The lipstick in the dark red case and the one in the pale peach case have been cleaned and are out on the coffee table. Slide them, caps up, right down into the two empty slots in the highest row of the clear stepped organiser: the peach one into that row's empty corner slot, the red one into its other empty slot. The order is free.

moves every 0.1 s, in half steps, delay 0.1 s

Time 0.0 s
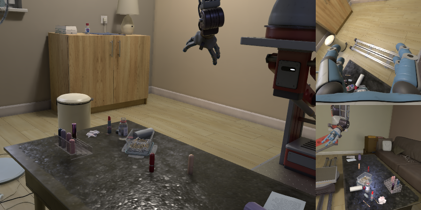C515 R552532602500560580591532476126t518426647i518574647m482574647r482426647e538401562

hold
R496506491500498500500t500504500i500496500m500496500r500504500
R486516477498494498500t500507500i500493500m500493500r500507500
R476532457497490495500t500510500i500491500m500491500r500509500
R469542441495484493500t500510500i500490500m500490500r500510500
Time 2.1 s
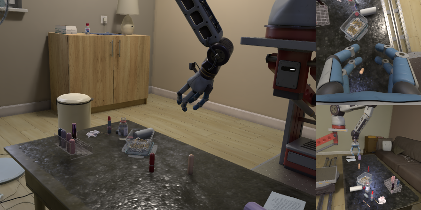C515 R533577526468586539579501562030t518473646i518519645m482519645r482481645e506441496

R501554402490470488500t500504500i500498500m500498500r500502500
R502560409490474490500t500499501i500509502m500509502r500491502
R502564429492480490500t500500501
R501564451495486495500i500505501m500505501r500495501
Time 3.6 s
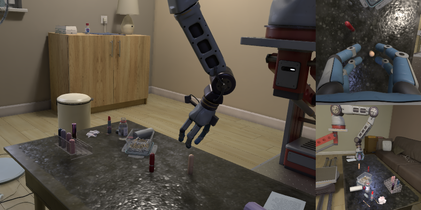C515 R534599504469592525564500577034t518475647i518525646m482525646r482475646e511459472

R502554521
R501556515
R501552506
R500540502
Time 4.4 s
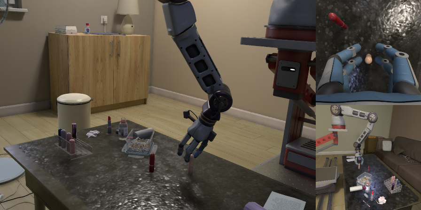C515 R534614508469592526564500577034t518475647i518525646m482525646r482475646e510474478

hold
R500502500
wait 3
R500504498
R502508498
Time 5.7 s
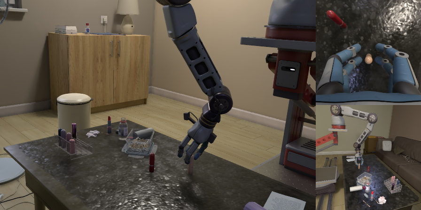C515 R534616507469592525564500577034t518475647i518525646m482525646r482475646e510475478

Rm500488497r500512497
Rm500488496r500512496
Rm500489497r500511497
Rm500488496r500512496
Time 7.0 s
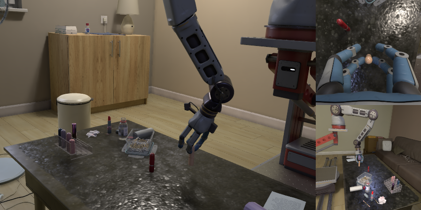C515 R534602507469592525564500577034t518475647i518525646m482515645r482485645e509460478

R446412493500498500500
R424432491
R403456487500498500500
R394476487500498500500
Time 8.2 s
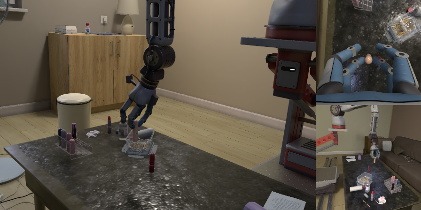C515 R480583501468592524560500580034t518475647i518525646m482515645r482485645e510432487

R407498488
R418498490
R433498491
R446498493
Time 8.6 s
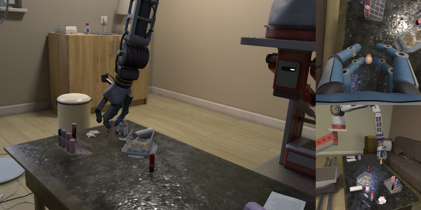C515 R461583498468592524560500580034t518475647i518525646m482515645r482485645e509435488

R468498496
hold
hold
hold
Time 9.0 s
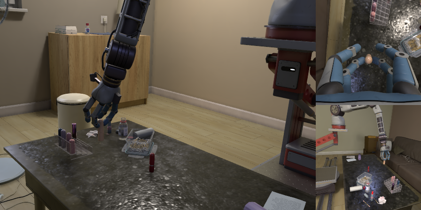C515 R454583497468592524560500580034t518475647i518525646m482515645r482485645e508437489

hold
B500494500
B500483500
B500470500
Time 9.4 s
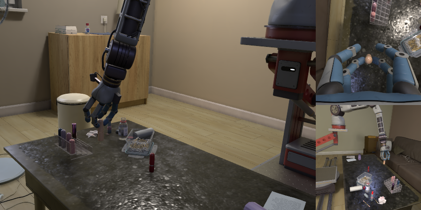C515 R454583497468592524560500580034t518475647i518525646m482515645r482485645e508437489

B500458500
B500448500
B500440500
B500434500
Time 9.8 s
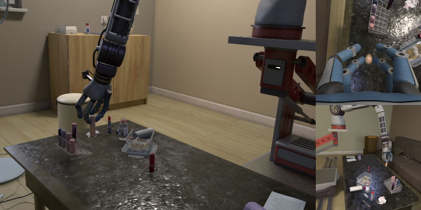C515 R443583508468592524560500580034t518475647i518525646m482515645r482485645e497437500

B500431500
B500430500
B500431500
B500435500
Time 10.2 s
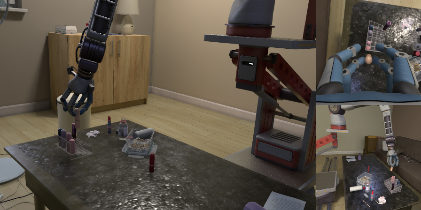C515 R424583528468592524560500580034t518475647i518525646m482515645r482485645e479437520

B500441500
B500449500
R500500500 B500459500
B500471500
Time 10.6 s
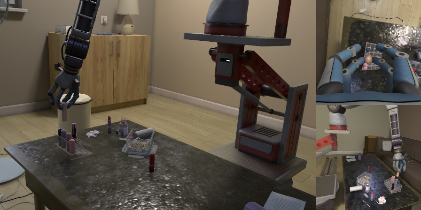C515 R408583546468592524560500580034t518475647i518525646m482515645r482485645e462437538

B500484500
hold
hold
hold
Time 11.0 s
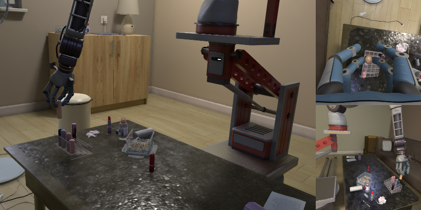C515 R402583552468592524560500580034t518475647i518525646m482515645r482485645e456437544

hold
hold
R494518497502500502500
R491536492
R493552493503500505500
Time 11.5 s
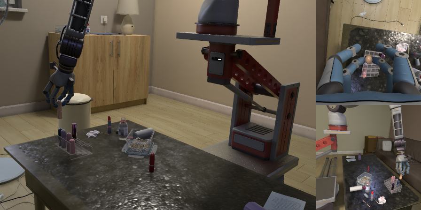C515 R402584552467591524560500580034t518475647i518525646m482515645r482485645e456438543

R497552495503500505500
R498550498
R498538500
R498522500
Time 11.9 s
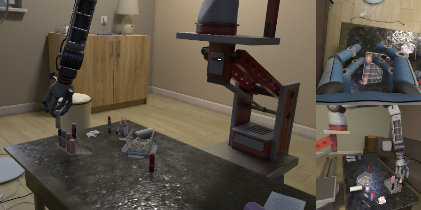C515 R401594551465590526560500580034t518475647i518525646m482515645r482485645e455449542

hold
hold
R500500500
hold
hold
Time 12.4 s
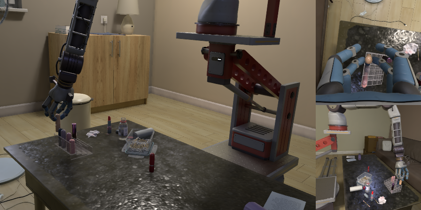C515 R401597551465590526560500580034t518475647i518525646m482515645r482485645e455452541

hold
R500502500
R500506502
R500510502
R500510502
R500512500
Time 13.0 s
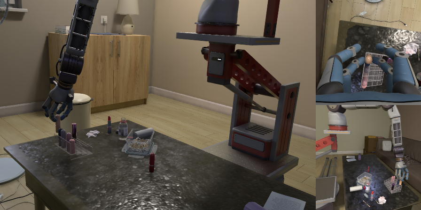C515 R401598551465590526560500580034t518475647i518525646m482515645r482485645e455453542

R500512500
R500512500
R500510500
R500512500
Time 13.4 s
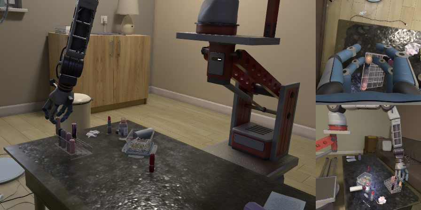C515 R401600551465590526560500580034t518475647i518525646m482515645r482485645e455455542

R500512500
R500512500
R500512500
R500512500
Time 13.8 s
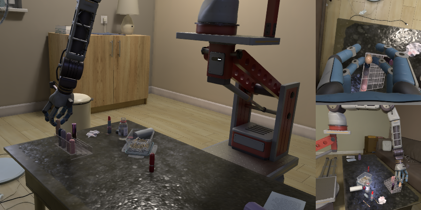C515 R401603551465590526560500580034t518475647i518525646m482515645r482485645e455457542

R500510500
R500510500
R500512500
R500512500
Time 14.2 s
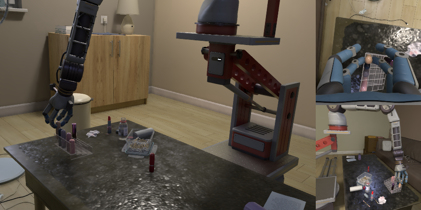C515 R401605551465590526560500580034t518475647i518525646m482515645r482485645e455460542

R500512498
R500510498
R500512500
R500510502
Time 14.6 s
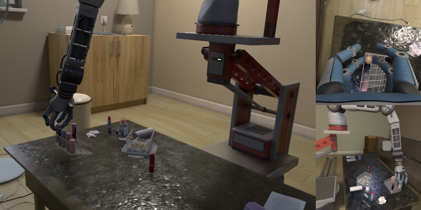C515 R401607551465590526560500580034t518475647i518525646m482515645r482485645e455463542

R500512500
R500510500
R500510500
R500506500
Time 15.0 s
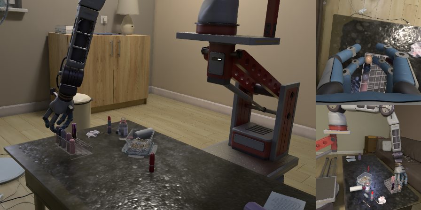C515 R401610551465590526560500580034t518475647i518525646m482515645r482485645e455464542

R500506500
R500504500
R500506500
R500500500
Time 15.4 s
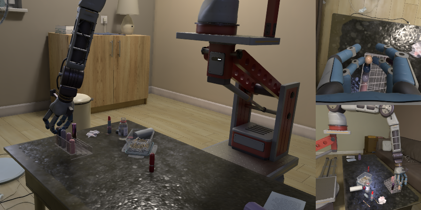C515 R401611551465590526560500580034t518475647i518525646m482515645r482485645e455466542

hold
hold
R500500500
hold
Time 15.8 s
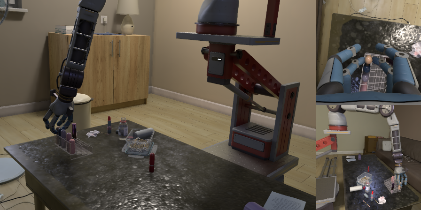C515 R401610551465590526560500580034t518475647i518525646m482515645r482485645e455465542

hold
R500500498m500507499r500493499
Rm500506499r500494499
Rm500506498r500494498
Rm500509500r500491500
Rm500505502r500495502
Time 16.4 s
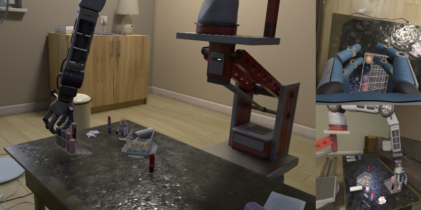C515 R401610551465590526560500580034t518475647i518525646m482520644r482480644e455465541

hold
Rm500500502r500500502
Rm500499501r500501501
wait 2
R500482500
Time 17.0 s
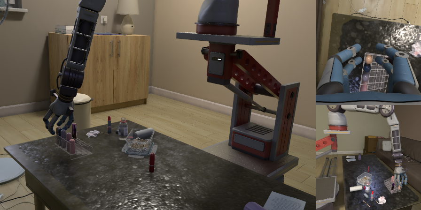C515 R401610551465590526560500580034t518475647i518525646m482525647r482475646e455465541

R502460500
R504434499498498500500
R516424493500494500500
R545432480500490500500
